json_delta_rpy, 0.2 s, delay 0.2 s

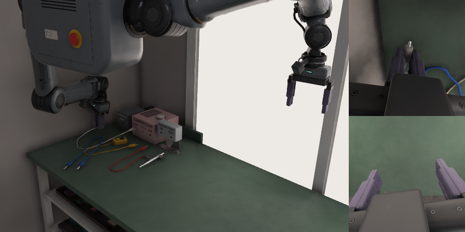R 358 -535 365, 0 0 -100, 0 -100 0, 94. L 409 398 39, 3 9 -100, -31 -95 -9, 12. Base. Camera -787 -846 784, 76 53 -38, 57 -82 1

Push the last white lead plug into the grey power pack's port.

{"left": {"position": {"x": 16.2, "y": -18.6, "z": 0.2}, "rotation": {"roll": -1.9, "pitch": 1.0, "yaw": 2.8}, "grip": 0.00}}
